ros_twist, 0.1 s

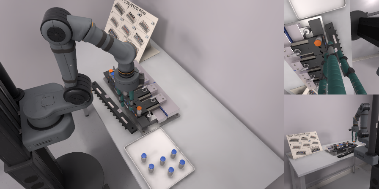R 412 -62 961, 0 1 -100, -79 -62 -1, 36. Base. Camera 209 -660 1746, 27 60 -75, 92 -40 1

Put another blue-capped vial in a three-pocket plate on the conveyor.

twist: {linear: {x: -0.021, y: -0.279, z: -0.040}, angular: {x: 0.00, y: 0.00, z: 0.00}}
gripper: {position: 0.036}
cmd_vel: {linear: {x: 0.000, y: 0.000}, angular: {z: 0.00}}
